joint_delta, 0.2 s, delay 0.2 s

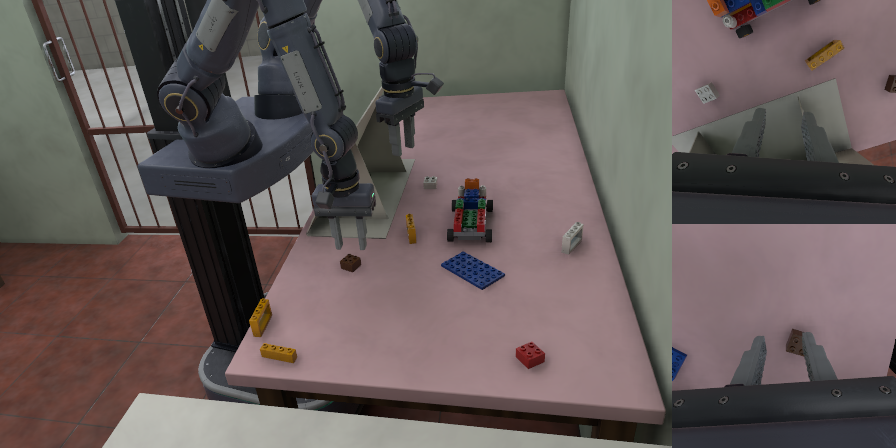R joints -7 47 -24 117 -9 15 80, 391 -252 827, 0 1 -100, -99 -15 -1, 38. L joints -31 49 -4 100 -22 43 27, 427 3 923, -1 0 -100, -32 -95 0, 38. Torso joints 574. Base. Camera 809 -1093 1417, -40 77 -50, 91 39 -14

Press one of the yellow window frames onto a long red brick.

R711421508558437451345500 L538682588347387502199500 B500500500
